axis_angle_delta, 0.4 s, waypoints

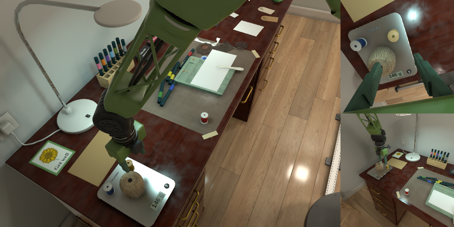R 926 202 123, 0 0 -100, -26 -97 -1, 64. Base. Camera 636 505 817, 27 -57 -77, -94 -34 -8

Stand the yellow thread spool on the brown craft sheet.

position: 1.5 -0.4 -0.2; rotation: -0.69 -0.22 0.69 0.2
base: 0.0 0.0 0.0
